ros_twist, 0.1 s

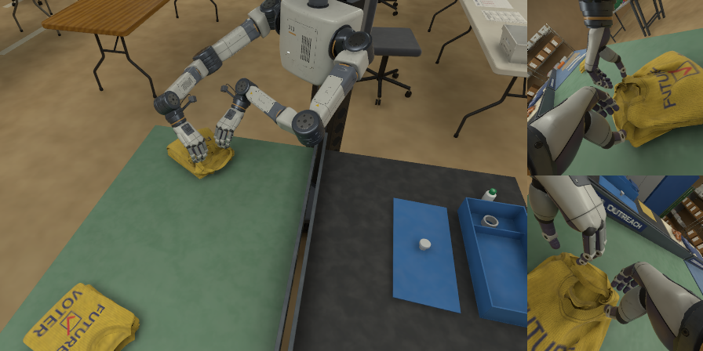R 628 -33 887, 0 0 -100, -17 99 0, 37, tips 15 21 124, 21 73 125, 4 73 125, -13 74 122, -28 76 109. L 502 -25 887, 14 2 -99, -97 -20 -14, 39, tips 15 -20 124, 21 -74 125, 4 -74 125, -13 -75 122, -27 -77 110. Camera 1078 882 1769, -46 -53 -71, -76 66 0

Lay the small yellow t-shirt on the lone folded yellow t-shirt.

right_twist: {linear: {x: 0.007, y: 0.008, z: -0.020}, angular: {x: 0.00, y: 0.00, z: 0.00}}
right_gripper: {position: 0.038}
right_thumb: {thumb_x: 0.000, thumb_y: 0.000, thumb_z: 0.000}
right_index: {index_x: 0.000, index_y: 0.000, index_z: 0.000}
right_middle: {middle_x: 0.000, middle_y: 0.000, middle_z: 0.000}
right_ring: {ring_x: 0.000, ring_y: 0.000, ring_z: 0.000}
right_little: {little_x: 0.000, little_y: 0.000, little_z: 0.000}
left_twist: {linear: {x: 0.000, y: 0.000, z: -0.010}, angular: {x: 0.00, y: 0.00, z: 0.00}}
left_gripper: {position: 0.040}
left_thumb: {thumb_x: 0.000, thumb_y: 0.000, thumb_z: 0.000}
left_index: {index_x: 0.000, index_y: 0.000, index_z: 0.000}
left_middle: {middle_x: 0.000, middle_y: 0.000, middle_z: 0.000}
left_ring: {ring_x: 0.000, ring_y: 0.000, ring_z: 0.000}
left_little: {little_x: 0.000, little_y: 0.000, little_z: 0.000}
